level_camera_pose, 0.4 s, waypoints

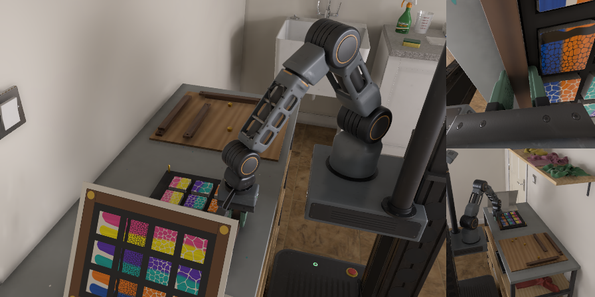R 62 706 768, 0 100 0, -97 0 24, 25. Base. Camera 737, 2 54 84, 100 -4 0
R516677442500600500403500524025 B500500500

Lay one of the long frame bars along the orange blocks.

R516677442500600500403500524040
